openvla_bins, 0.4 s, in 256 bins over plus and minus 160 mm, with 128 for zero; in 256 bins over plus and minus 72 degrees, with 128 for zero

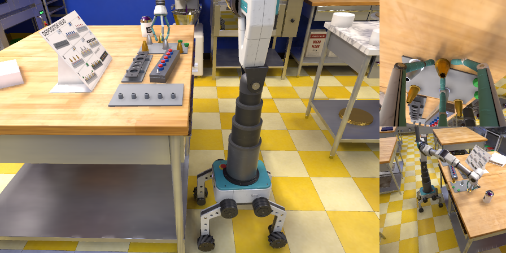R -184 -569 1755, 0 95 31, 96 8 -26, 52, tips 0 -32 200, 28 16 200, -28 16 199. Base. Camera 1438, -2 -83 -56

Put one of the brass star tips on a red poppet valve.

128 128 128 128 128 128 61 128 132 128 124 126 128 131 126 128 128 128 128
